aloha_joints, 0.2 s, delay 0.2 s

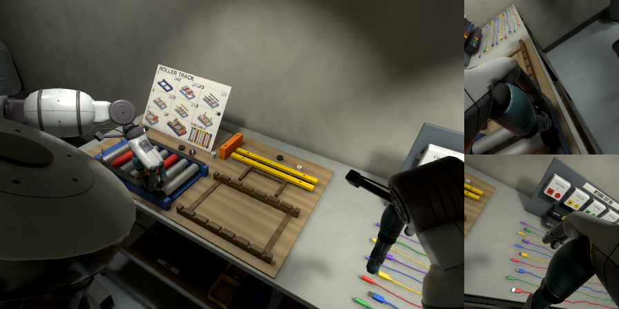R joints 105 59 -45 126 -111 102 -126, 635 -256 320, 0 0 -100, 100 0 0, 119, tips 21 -14 152, 30 130 154, 6 130 155. L joints 82 96 -60 120 123 -62 -61, 489 424 99, -2 0 -100, -24 97 0, 8, tips 22 -44 153, 30 -70 155, 5 -74 154. Torso joints 413. Base. Camera 128 -288 795, 59 55 -59, 72 -70 6
[1.428, 1.675, -1.039, 2.086, 2.140, -1.090, -1.073, 0.06, 0.022, -0.044, 0.153, 0.030, -0.070, 0.155, 0.005, -0.074, 0.154, 1.825, 1.038, -0.787, 2.193, -1.933, 1.773, -2.196, 1.00, 0.021, -0.014, 0.152, 0.030, 0.130, 0.154, 0.006, 0.130, 0.155, 0.413, 0.000, 0.000, 0.000]

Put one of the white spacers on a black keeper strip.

[1.417, 1.675, -1.049, 2.086, 2.136, -1.072, -1.085, 0.09, 0.022, -0.043, 0.153, 0.030, -0.072, 0.155, 0.005, -0.075, 0.154, 1.825, 1.038, -0.787, 2.193, -1.933, 1.773, -2.196, 1.00, 0.021, -0.014, 0.152, 0.030, 0.130, 0.154, 0.006, 0.130, 0.155, 0.413, 0.000, 0.000, 0.000]
